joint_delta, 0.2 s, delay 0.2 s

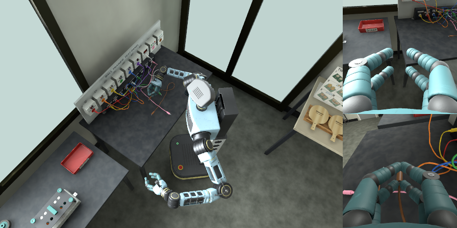R joints -34 29 38 111 106 -78 20, 358 -336 102, 53 75 -40, 77 -62 -14, 0, tips 19 -3 131, 19 6 132, -19 6 131, -19 -9 132. L joints -47 54 56 119 123 -64 31, 403 357 254, 58 -70 -42, -77 -64 0, 21, tips 19 19 131, 19 -19 131, -19 -19 131, -19 19 131. Torso joints 663. Base. Camera 343 672 1731, -7 -45 -89, -99 11 3

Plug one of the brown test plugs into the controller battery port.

R424480578579440587688501t500522485i500465474m500467476r500535476 L500500499500499501499501t500500500i500500500m500500500r500500500 B500500500
